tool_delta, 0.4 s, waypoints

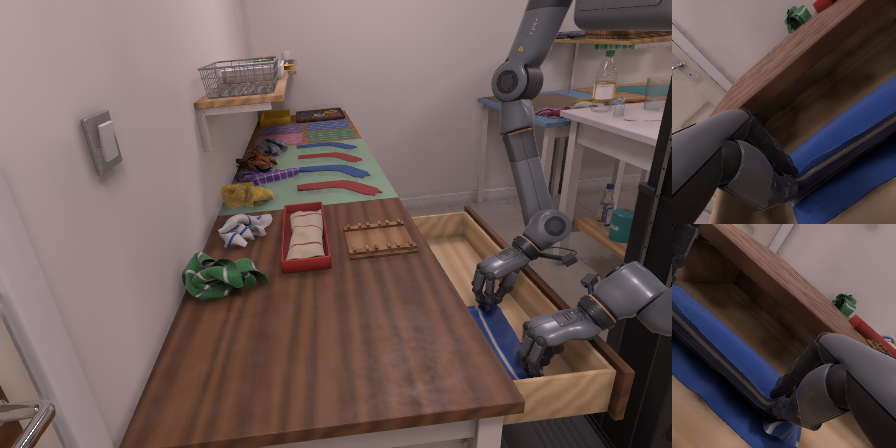R 307 603 841, -23 97 -6, -95 -24 -22, 0, tips 14 39 124, 24 52 125, 6 53 125, -13 47 121. L 320 600 638, -25 97 -2, 97 25 7, 0, tips 16 -36 123, 24 -49 124, 6 -49 125, -13 -48 121. Base. Camera 1325, -3 41 91, 100 8 0

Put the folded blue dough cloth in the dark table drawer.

R501492506499500498500t507531486i499482492m500490495r499500500 L500508506499500500501t504471487i499518491m500509495r499499500
